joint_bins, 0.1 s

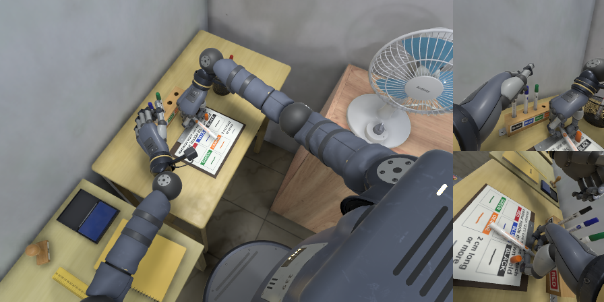R joints 51 21 -28 48 71 -91 -88, 613 -213 13, 0 0 -100, -8 100 0, 14, tips 17 26 106, 17 67 108, 7 43 74, -10 40 66, -21 39 60. L joints 52 19 -80 92 -28 -42 128, 617 -104 135, 47 -70 -54, -84 -15 -53, 0, tips 64 -96 80, 22 -69 99, 5 -72 105, -13 -67 99, -30 -59 85. Torso joints 643. Base. Camera 192 112 869, 28 -34 -90, -72 -70 4

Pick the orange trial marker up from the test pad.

128 128 128 127 128 128 127 37 128 128 128 128 128 128 128 128 128 128 128 128 128 128 128 128 128 128 128 128 128 128 0 128 128 128 128 128 128 128 128 128 128 128 128 128 128 128 128 128 128 128
